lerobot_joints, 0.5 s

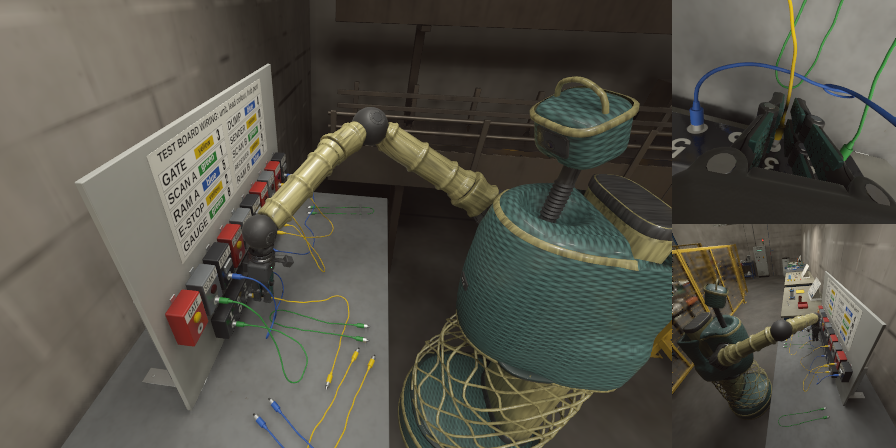R joints 122 8 55 84 -57 -67 62, 797 107 101, 6 0 -100, 3 100 0, 12. Torso joints 486. Base. Camera 539 746 831, 6 -81 -58, -100 -10 2
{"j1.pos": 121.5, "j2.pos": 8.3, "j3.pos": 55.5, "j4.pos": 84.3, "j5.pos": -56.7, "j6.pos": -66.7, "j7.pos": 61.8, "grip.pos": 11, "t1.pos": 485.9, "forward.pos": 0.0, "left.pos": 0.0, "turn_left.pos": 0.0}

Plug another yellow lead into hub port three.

{"j1.pos": 120.4, "j2.pos": 8.0, "j3.pos": 55.9, "j4.pos": 81.9, "j5.pos": -57.1, "j6.pos": -67.5, "j7.pos": 60.4, "grip.pos": 0, "t1.pos": 486.3, "forward.pos": 0.0, "left.pos": 0.1, "turn_left.pos": 0.0}
